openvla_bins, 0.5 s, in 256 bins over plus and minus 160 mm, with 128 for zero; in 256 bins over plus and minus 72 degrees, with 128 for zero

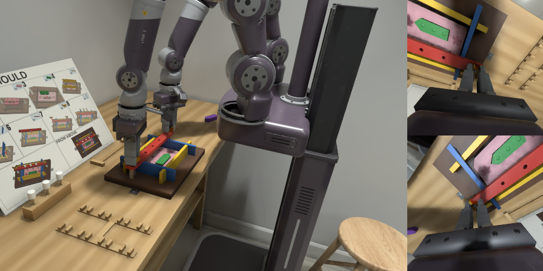R -117 -28 1003, -8 89 44, -75 24 -62, 15. L -189 61 801, -10 90 42, -12 41 -90, 15. Base. Camera 494, 9 -90 -43

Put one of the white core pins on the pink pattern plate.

128 128 128 128 128 128 127 128 128 128 128 128 128 127 128 128 128
